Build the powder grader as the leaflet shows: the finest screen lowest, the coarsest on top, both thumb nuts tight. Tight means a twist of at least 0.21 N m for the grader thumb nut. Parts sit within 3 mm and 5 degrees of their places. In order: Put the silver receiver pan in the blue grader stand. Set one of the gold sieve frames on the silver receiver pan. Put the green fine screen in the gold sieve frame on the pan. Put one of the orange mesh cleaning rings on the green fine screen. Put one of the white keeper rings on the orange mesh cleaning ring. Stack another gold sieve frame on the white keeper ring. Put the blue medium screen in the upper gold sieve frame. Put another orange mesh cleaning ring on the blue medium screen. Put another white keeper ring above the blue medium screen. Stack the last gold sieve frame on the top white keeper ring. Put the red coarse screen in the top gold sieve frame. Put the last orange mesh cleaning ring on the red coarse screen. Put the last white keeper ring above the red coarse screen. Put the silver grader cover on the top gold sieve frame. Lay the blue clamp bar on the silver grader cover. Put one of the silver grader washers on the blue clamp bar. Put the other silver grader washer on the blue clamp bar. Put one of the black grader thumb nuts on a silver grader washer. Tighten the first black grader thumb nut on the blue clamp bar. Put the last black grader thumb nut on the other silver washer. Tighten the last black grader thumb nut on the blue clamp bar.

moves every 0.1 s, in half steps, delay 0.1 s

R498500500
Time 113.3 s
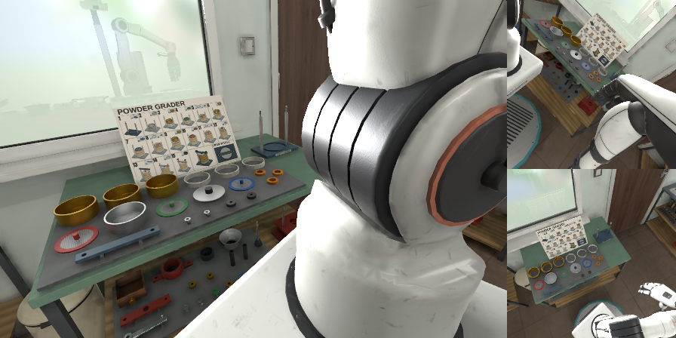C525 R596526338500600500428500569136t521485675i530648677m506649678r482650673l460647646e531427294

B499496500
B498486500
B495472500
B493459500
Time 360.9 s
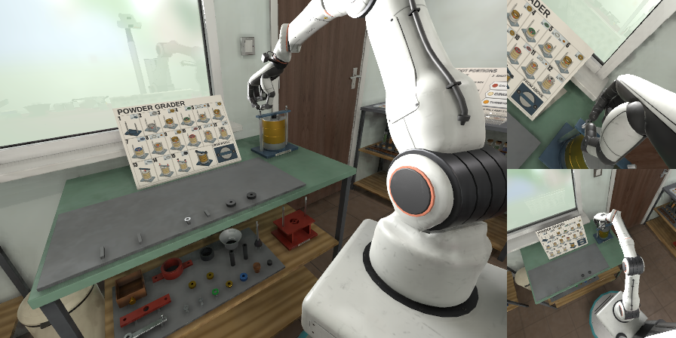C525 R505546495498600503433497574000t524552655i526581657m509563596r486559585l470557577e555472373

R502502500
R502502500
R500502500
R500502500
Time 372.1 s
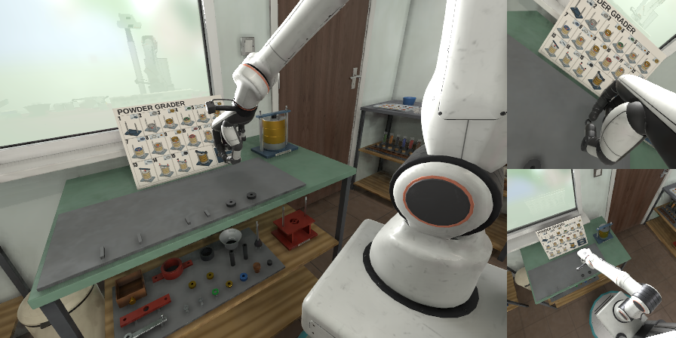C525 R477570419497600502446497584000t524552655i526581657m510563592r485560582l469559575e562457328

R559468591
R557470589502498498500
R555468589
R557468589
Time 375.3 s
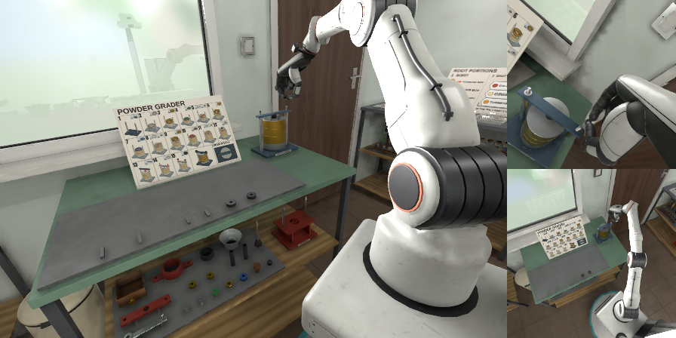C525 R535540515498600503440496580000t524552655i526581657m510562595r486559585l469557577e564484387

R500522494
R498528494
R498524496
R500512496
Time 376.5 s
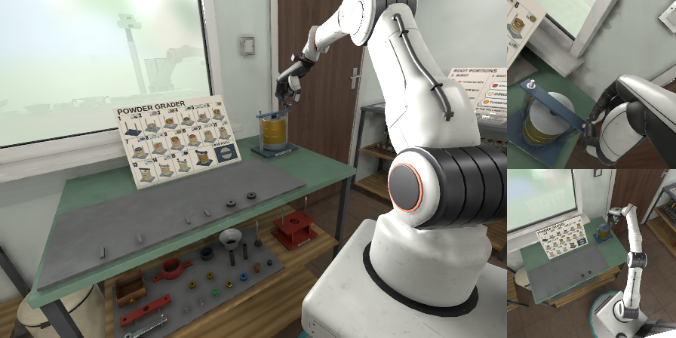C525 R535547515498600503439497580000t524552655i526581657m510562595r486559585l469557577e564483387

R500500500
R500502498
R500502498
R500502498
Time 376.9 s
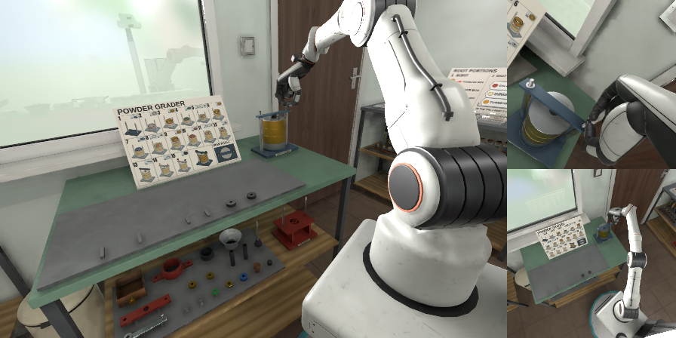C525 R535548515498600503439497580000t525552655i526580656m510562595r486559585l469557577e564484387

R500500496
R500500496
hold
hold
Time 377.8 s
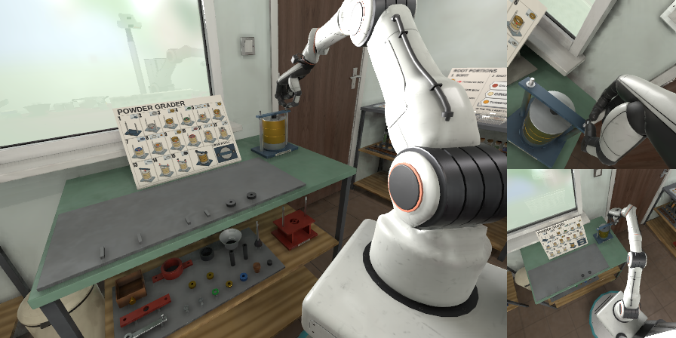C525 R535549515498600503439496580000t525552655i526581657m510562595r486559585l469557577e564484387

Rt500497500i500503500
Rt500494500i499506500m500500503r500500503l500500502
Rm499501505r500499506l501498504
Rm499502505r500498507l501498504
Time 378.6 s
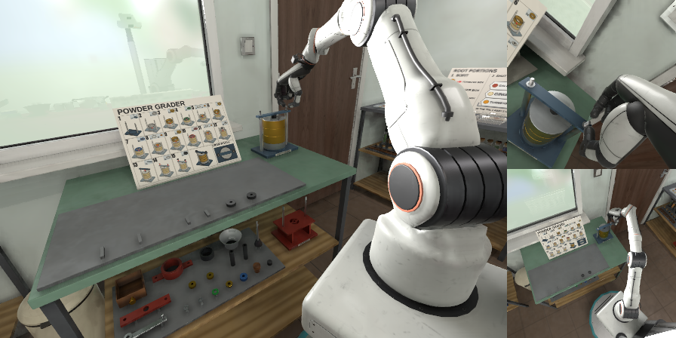C525 R535549515498600503439497580009t524545655i525588657m509563602r486557593l470555583e564484387

R519460469
R531448446500498500500m500499502
R516454427500496500500t500494500i500505500
R483482418500490500500t499488501i499511500
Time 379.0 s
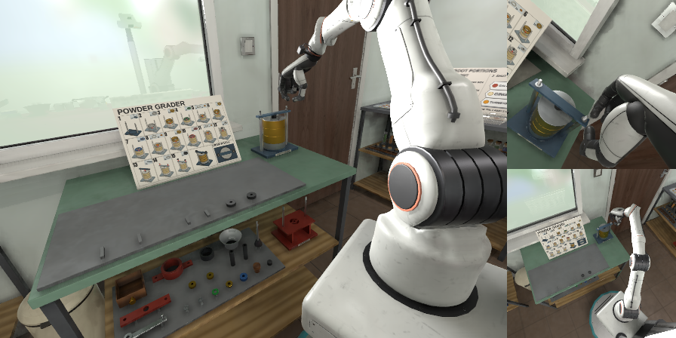C525 R540540506497600504439496579008t525546655i525588657m509562605r486557594l469556585e566477381

R453512418498484498500
R434532426498482498500t499494500
R423542431498482500500t500498499
R423544433496484500500
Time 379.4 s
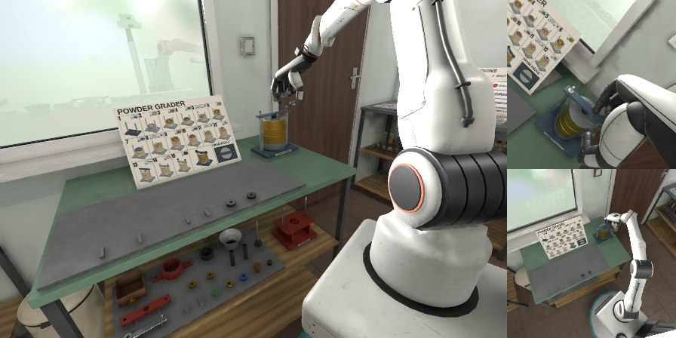C525 R528544490498600504430495572024t523534656i524599657m509562605r486557594l469556585e564468367

R425542432498484500500
R430540430498482500500
R432540424498482502500
R436540421500484502500
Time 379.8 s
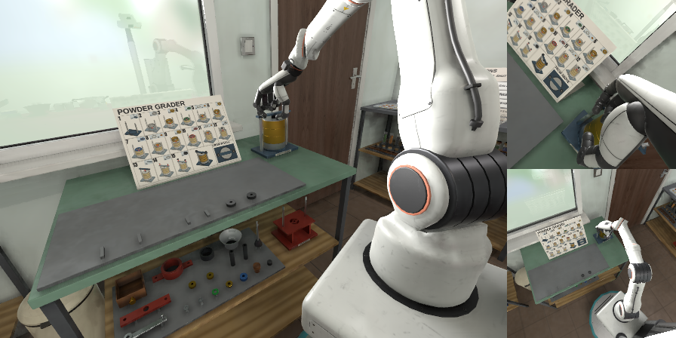C525 R512554475498600503422497562025t524534655i524599657m509562605r486557594l469556585e560465361

R443538417500484502500
R449536414498484502500
R453536410498486500500
R458536406498486500500
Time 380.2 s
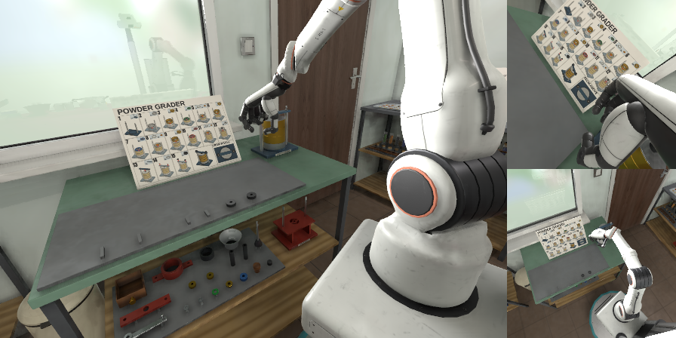C525 R500563457497600502415496552025t524534655i524599657m509562605r486557594l469556585e558462353

R464532403498486502500
R468530403498488502500
R470530401500488500500
R472530401498488500500
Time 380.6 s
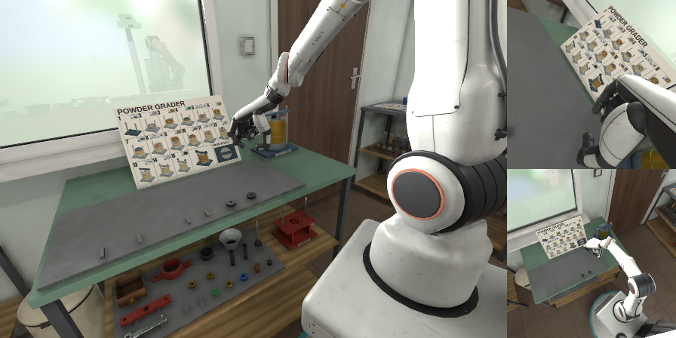C525 R491570436497600502410496544025t524534655i524599657m509562605r486557594l469556585e559459343

R474530400498486502500
R472532399498486502500
R472530401498488500500
R472530401498488500500
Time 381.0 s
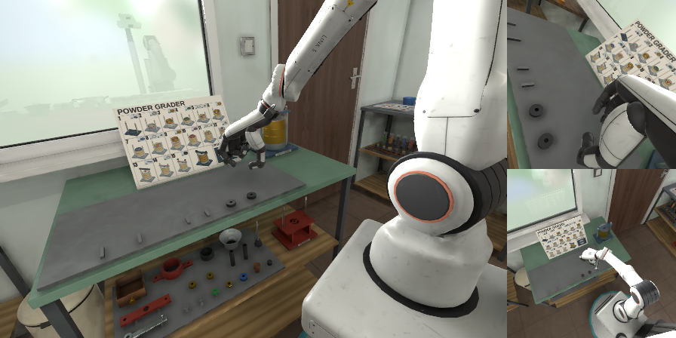C525 R485578414497600502406496535025t524534655i524599657m509562605r486557594l469556585e561457334

R474534404498488502500
R475538414498488502500
R479540432498492502500
R487536461
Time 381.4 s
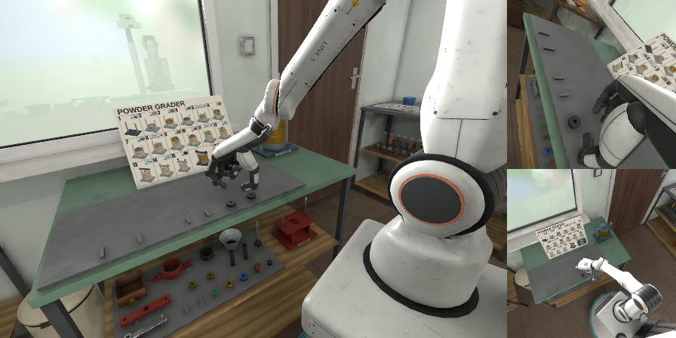C525 R479586394497600502404497527025t524534655i524599657m509562605r486557594l469556585e562457328

R495524484498498502500
hold
R500500500
hold
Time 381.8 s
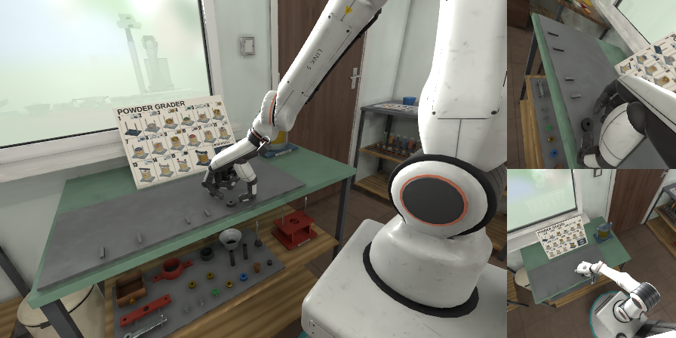C525 R477590391497600501403496526025t524534655i524599657m509562605r486557594l469556585e561457330

hold
hold
R502500502
R502500504
hold
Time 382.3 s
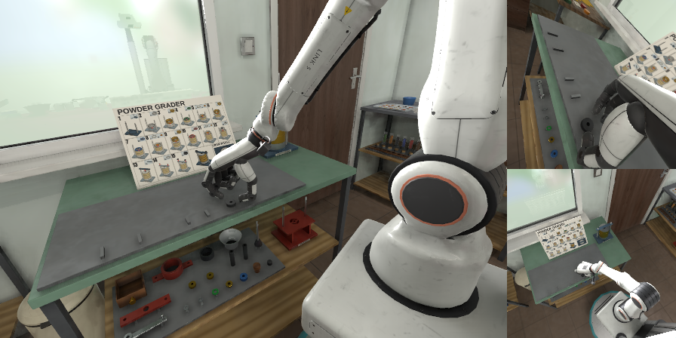C525 R477590391496600501403496526025t524534655i524599657m509562605r486557594l469556585e561457330

hold
hold
R500502498
R500506498
R500508498
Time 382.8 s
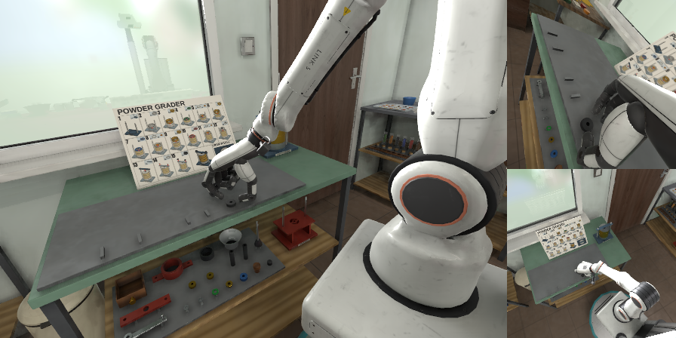C525 R477591391496600501403496526025t524534655i524599657m509562605r486557594l469556585e560457330

R500508498
R502510498
R502510500
R502510500
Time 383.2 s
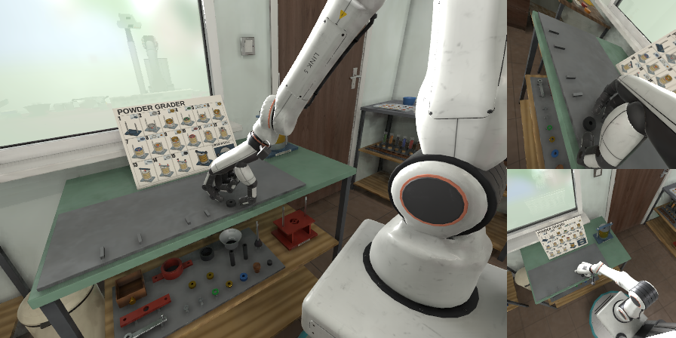C525 R477593391496600501403496526025t524534655i524599657m509562605r486557594l469556585e559457332

R500510500
R500510500
R502510500
R502510498
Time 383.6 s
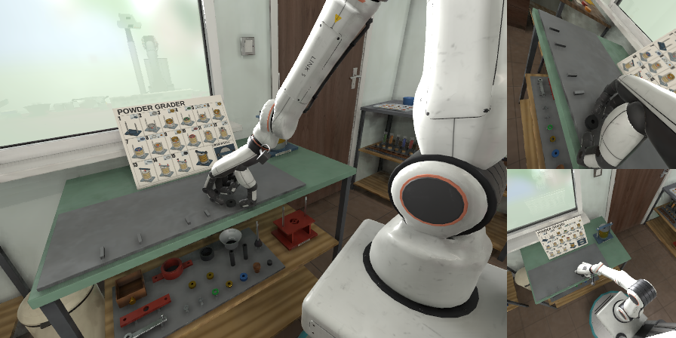C525 R477595391496600501403496526025t524534655i524599657m509562605r486557594l469556585e558457334

R502498498
hold
hold
hold
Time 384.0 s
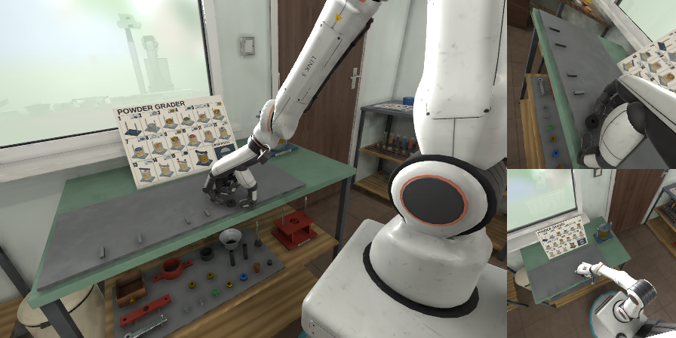C525 R477595391496600501403496526025t524534655i524599657m509562605r486557594l469556585e558457333

hold
Rt500501500
hold
R500498500
Rt500506500i500495500
R502498500
R502498500t501504500i501494500
Rt501502500i501495500
Ri501494500
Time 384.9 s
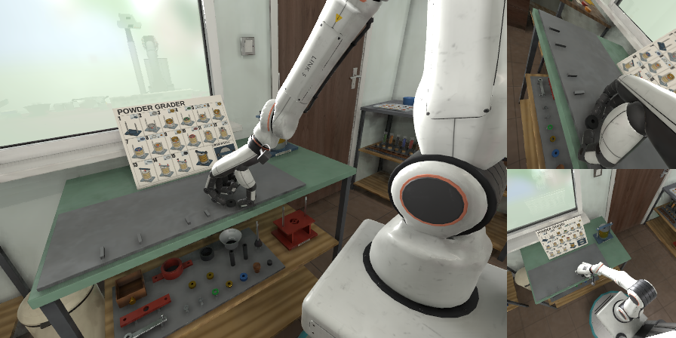C525 R477595391496600501403496526016t524540655i524594657m509562605r486557594l469556585e558457333

Rt500502500i500495500
Rt500499500i500499500
Rt500501499i500498499m500500499r500500499l501500499
Rt500504498i501496497m500500496r500500496l501500496
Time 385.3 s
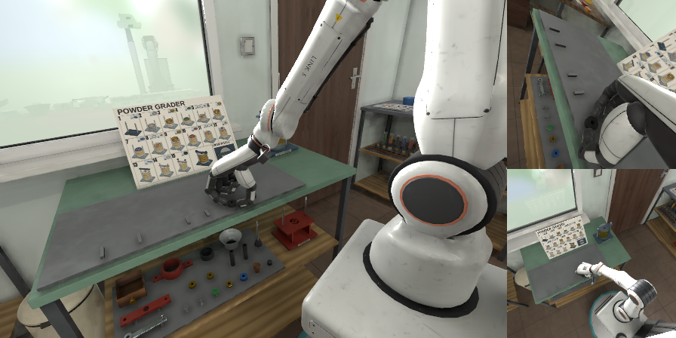C525 R477595391496600501403496526013t524541655i525589657m509562605r486557594l469556585e558457333

Rt500506498i501494497m500499495
R502496500m500500495r500500496l501501496
R500490500t501507498i501493498m500500495r500500496l501501496
R500480500m500500496r500500496
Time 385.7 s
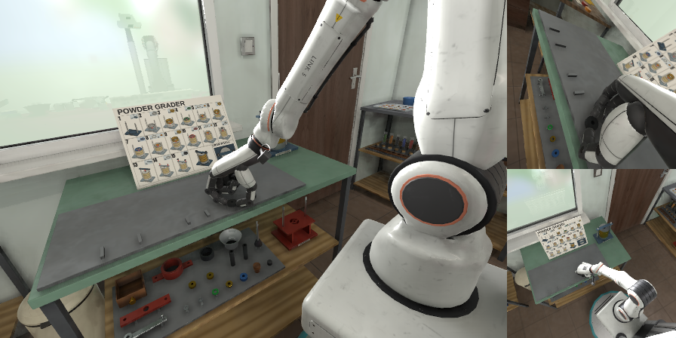C525 R477595391496600501403496526012t524541654i525588656m509561600r486557590l470556580e558457333

R500470500m500500496r500501496l500501497
R502468500m500500496r500501496l500501497
R502472500m500500496r499501496l500501497
R500480500m500501496r499501496l500501497
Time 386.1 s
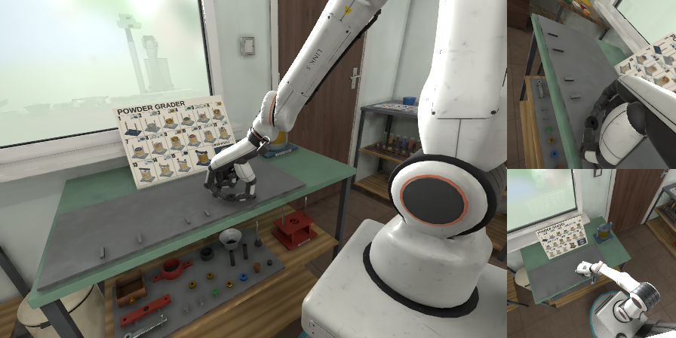C525 R477589391496600501403496526011t524542654i525588656m509561594r486558584l470558576e561457329

R500490500500500498500
Rm500502498r500502498l500501498
hold
hold
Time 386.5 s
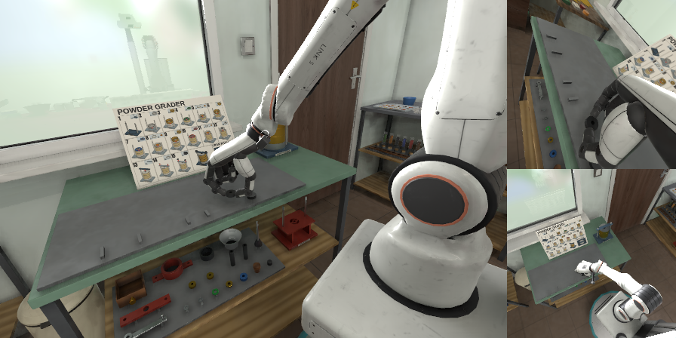C525 R477587391497600501403497526012t524542654i525588656m509563590r486559580l469559573e563457328

Rm500501499r499502499
R502498502
R503488512500502500500
R506476525500504502500
R512466549500508502500
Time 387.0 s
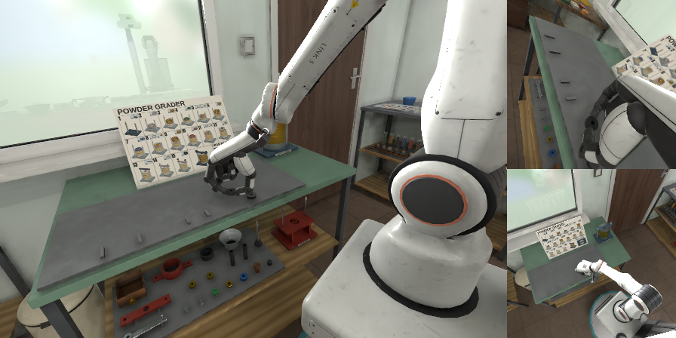C525 R478585393497600501404497527013t524542654i525588656m509564589r485561579l469559572e563457328

R518462574500510500500
R523460586500512498500
R523458590500514498500
R523456592500516500500
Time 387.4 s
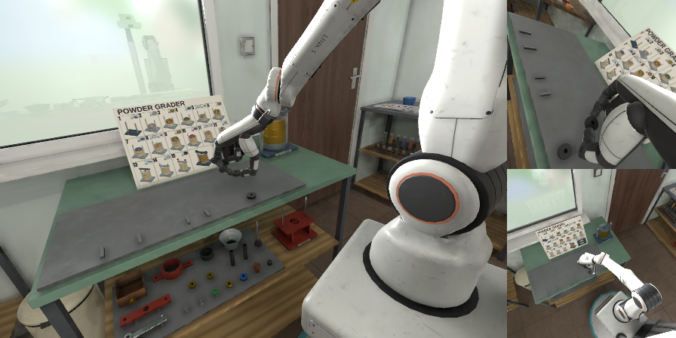C525 R482577409497600501406496534013t524542654i525588656m509564589r485561579l469559572e562457329

R525458592500516500500
R525458592502514498500
R523456590502514498500
R521456590502514500500
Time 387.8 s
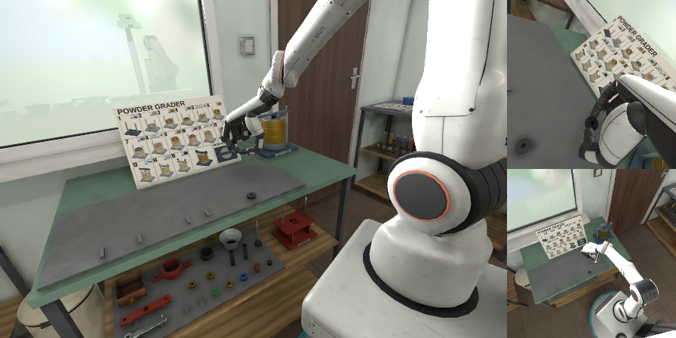C525 R487568429497600501411497545013t524542654i525588656m509564589r485561579l469559572e560458335

R523456590502514500500
R525458592502516498500
R523458590502516498500
R523456590502514500500
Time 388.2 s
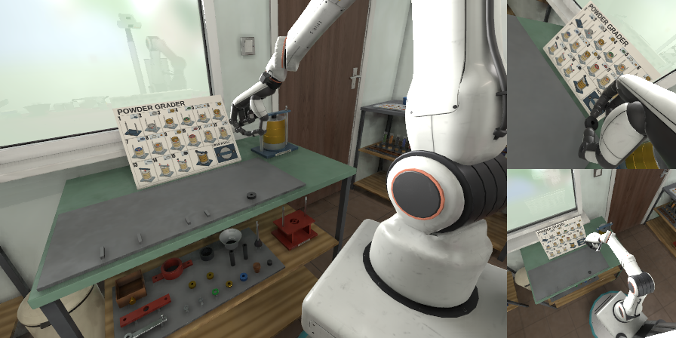C525 R492558449498600501416497555013t524542654i525588656m509564589r485561579l469559572e558459344

R523454592504514500500
R523456590504514500500
R523456592502516500500
R523458588502514500500
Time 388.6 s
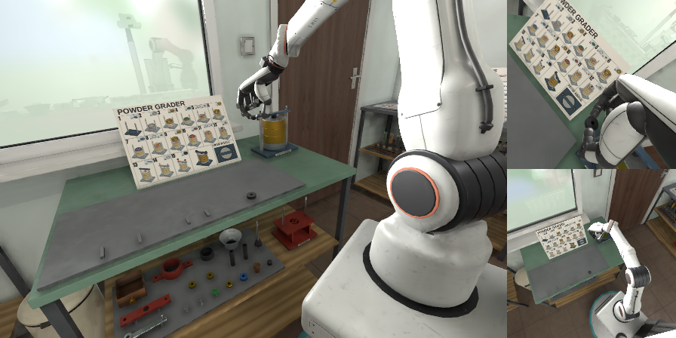C525 R497549469498600501423497563013t524542654i525588656m509564589r485561579l469559572e557463355

R523456590502514500500
R521458584502514500500
R520466576504512500500
R514486551504508500500
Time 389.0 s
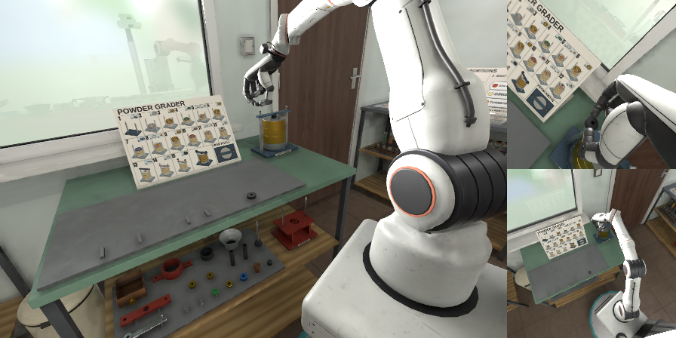C525 R502540489498600501430498571013t524542654i525588656m509564589r485561579l469559572e555469367

R508504527502506500500
R501508508
hold
R500496498
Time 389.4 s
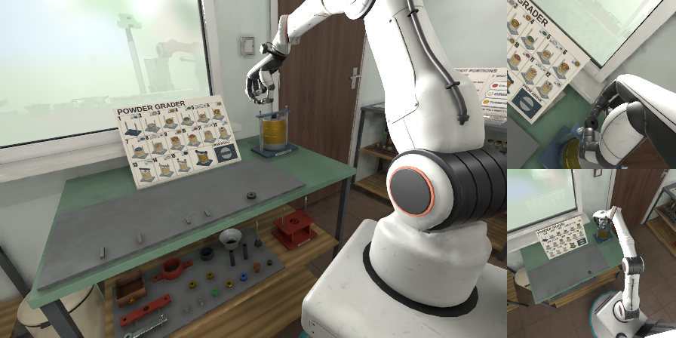C525 R504540495498600502433497574013t524542654i525588656m509564589r485561579l469559572e555473373

hold
R500500498502500500500
R500510494502500498500
R503520492
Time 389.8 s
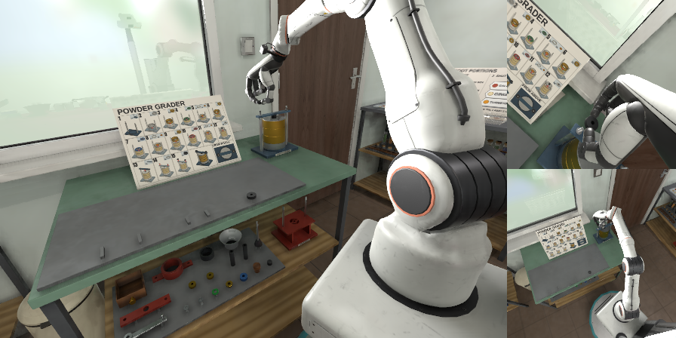C525 R504541495498600503433497574013t524542654i525588656m509564589r485561579l469559572e555473373

R502524494
R502522496
R500514498
hold
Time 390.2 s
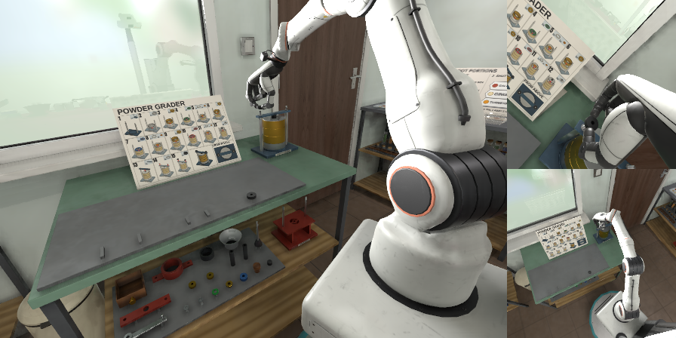C525 R504546494499600503432497574013t524542654i525588656m509564589r485561579l469559572e555472372

hold
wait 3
R500496496
hold
hold
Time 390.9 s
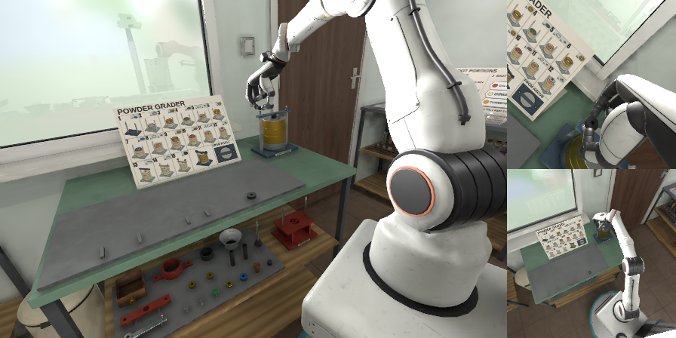C525 R504546494499600503433497574013t524542654i525588656m509564589r485561579l469559572e555472372

Rt502507498
hold
R502498496
R502500498
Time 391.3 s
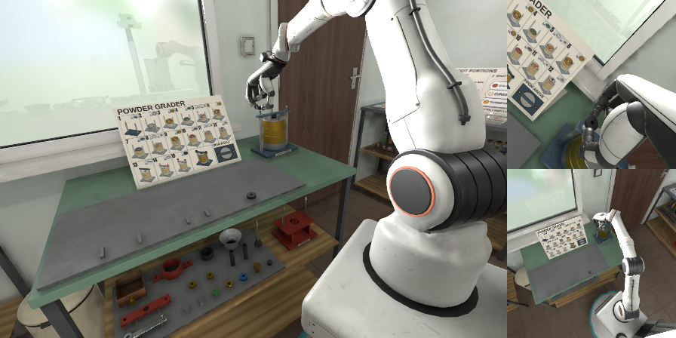C525 R504546494499600503432497574013t525542654i525588656m509564589r485561579l469559572e555472372

R502502498
R500504500
R500502500
R500502500
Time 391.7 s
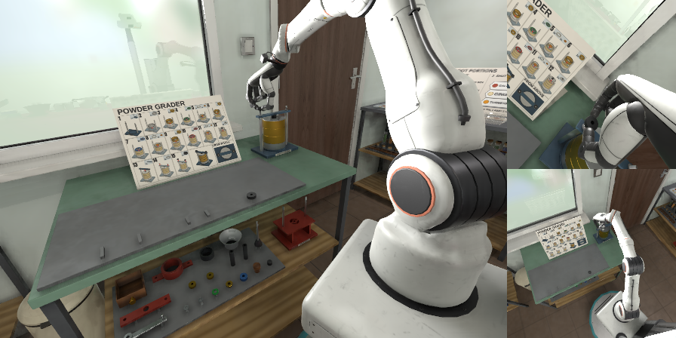C525 R504547494499600503432497574013t525542654i525588656m509564589r485561579l469559572e555472372

R502502500
R502504500
R500504498
R500506496
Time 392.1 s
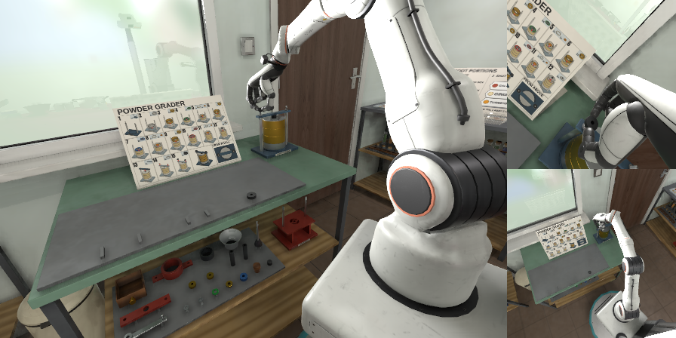C525 R504548495499600503432497574013t525542654i525588656m509564589r485561579l469559572e555473373

R500504496
R500506498
R500508498
R500508496
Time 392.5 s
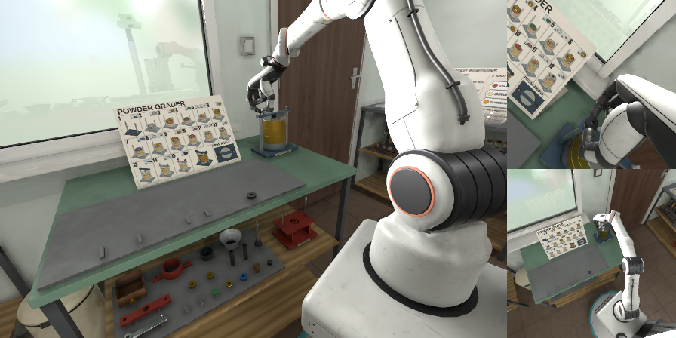C525 R504550495499600503432497574013t525542654i525588656m509564589r485561579l469559572e554473373

R500506496
hold
R500498498
hold
R500498496
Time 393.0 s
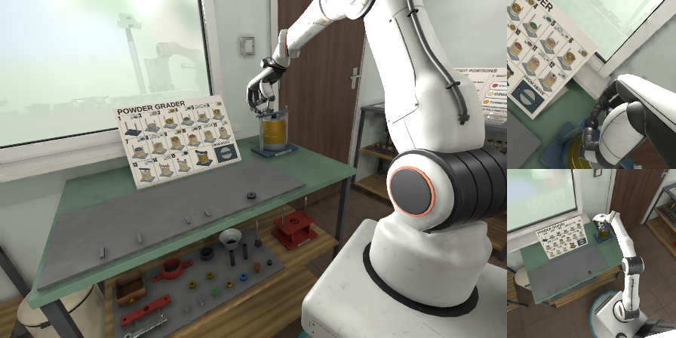C525 R504550495499600503432497574012t525542654i525588656m509564589r485561579l469559572e554473373

hold
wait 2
R500498496500502500500t501505498i501495498
R500498496500506500500t500502500i500498500
Rt500499500i500501500
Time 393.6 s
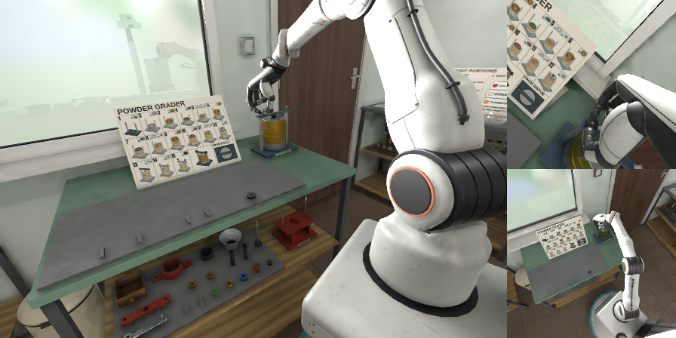C525 R504550495499600503433497575013t525542654i525588657m509564589r485561579l469559572e554473373

Rt500498500i500501500
R502498496t500498500i500501500
R502496496t500497500i500502500
R502494494500496500500t499495500i499507499m500499502r500499502l500499502
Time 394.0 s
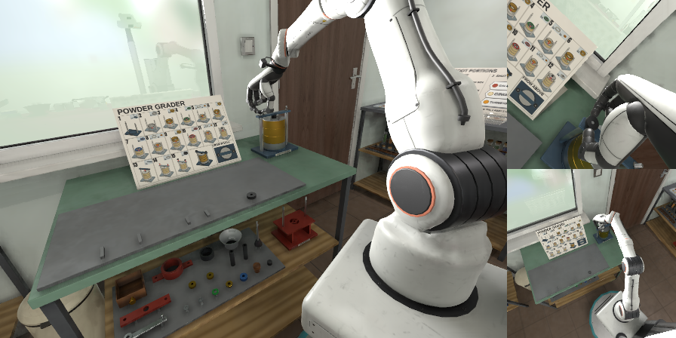C525 R504550495499600503434497576016t525540654i525591657m509564589r485561579l469559572e554472373

R504494494500494500500t498490503i498513500m500499508
R504492494t495487513i497517511m500499508r500497508l501497507
R505492492498500500500t497487518i497516521m500500509r500498506l501499504
R505490492t501492516i499508517m500499508l501498507
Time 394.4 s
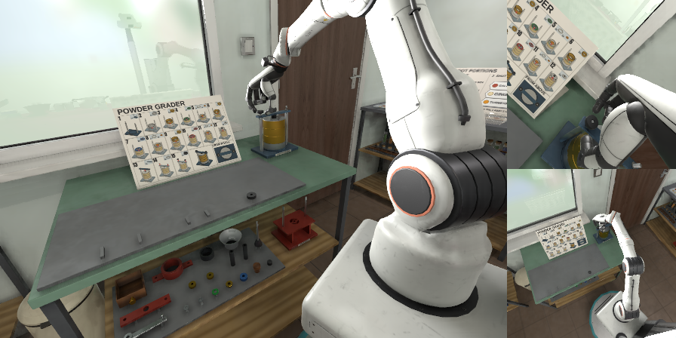C525 R505549494499600503432497574037t521527664i522608665m509563597r486558585l469557577e555472372

R505490492m500499507r501498505l501499506
R505490490498500500500t501500503
R505490490t500500501i500500501r500500503
R505490492498500498500t500498501r500501502l501500501
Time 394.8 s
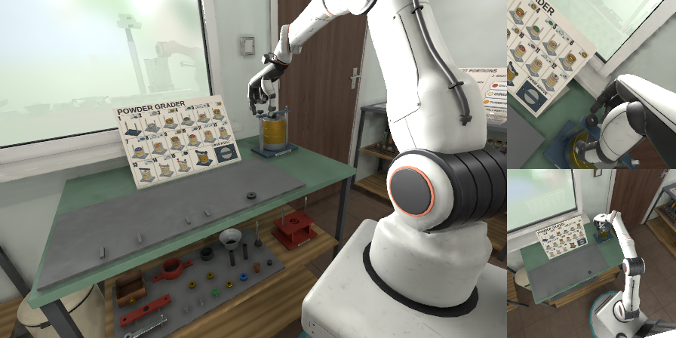C525 R505548492499600501433498574044t523522676i521613678m509562605r486556591l470556584e555471371

R505490492t499498500r500501502
R505492492r500500502
R505492490
R509494487
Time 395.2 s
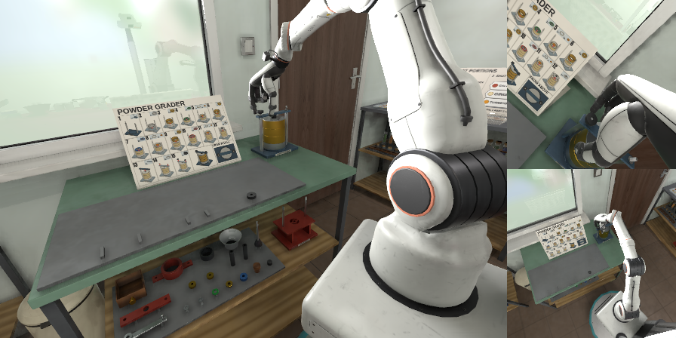C525 R506546491500600500433499574046t522520676i521613678m509562605r486557593l470555584e555471370

R517496483
R531498492
R540498499
R543500487i500492499
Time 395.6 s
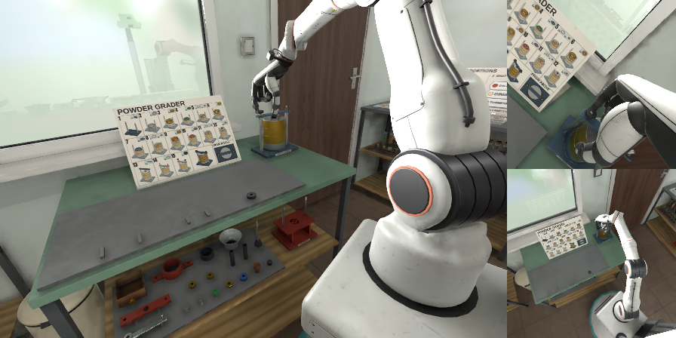C525 R511546489500600501433499574050t521520676i521620678m509562605r486557593l470555584e557469368

R537498471i501489499
R514498457i502487499
R490498453i503489500
R469500463
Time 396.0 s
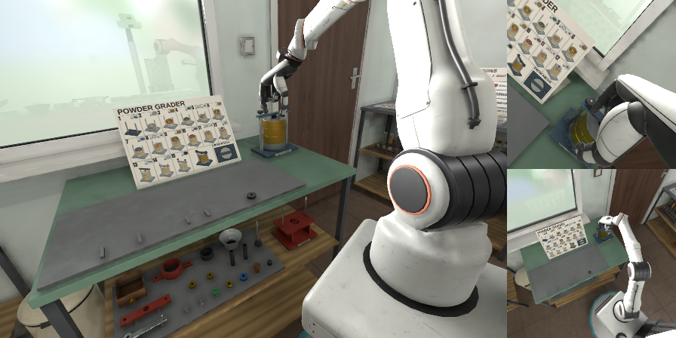C525 R517546484499600501433499575044t521520676i521609677m509562605r486557593l470555584e560466363

R459500483i501501501
R459498507i499505500
R468498525i499505500
R489500537i499508500
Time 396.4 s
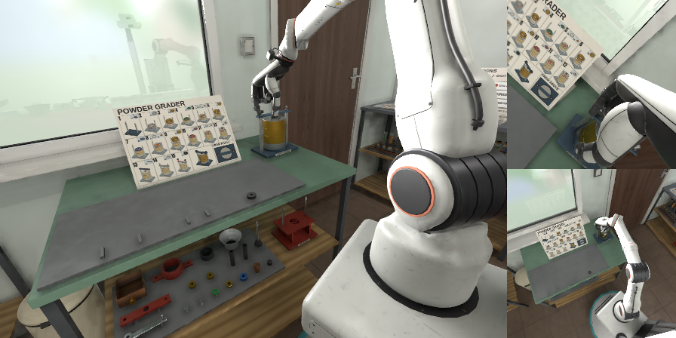C525 R508546482500600500433500574042t522520676i523605677m509562605r486557593l470555584e558466361

R511498541i498510501
R535498535i497511501
R551498520
R547498494i498496500
